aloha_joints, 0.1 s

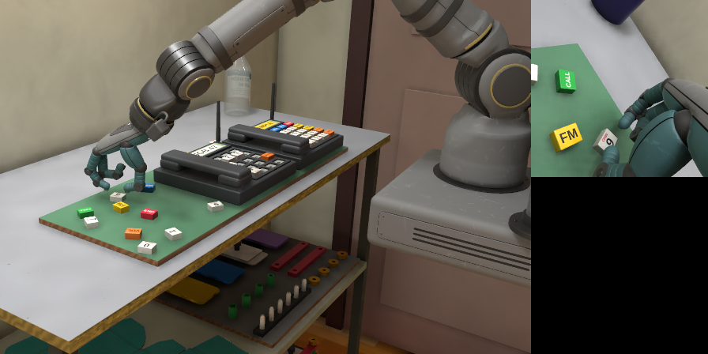R joints -35 43 11 83 -50 28 64, 502 366 732, 0 0 -100, 96 29 -1, 12, tips 14 22 90, 14 57 92, 5 37 62. Torso joints 384. Base. Camera -121 992 1094, 47 -80 -36, -85 -52 4
[-0.617, 0.749, 0.189, 1.456, -0.880, 0.497, 1.119, 0.15, 0.014, 0.022, 0.090, 0.014, 0.057, 0.092, 0.005, 0.037, 0.062, 0.384, 0.000, 0.000, 0.000]

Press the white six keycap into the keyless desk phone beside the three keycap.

[-0.629, 0.763, 0.171, 1.461, -0.895, 0.477, 1.144, 0.16, 0.014, 0.021, 0.090, 0.014, 0.057, 0.092, 0.005, 0.037, 0.062, 0.384, 0.000, 0.000, 0.000]
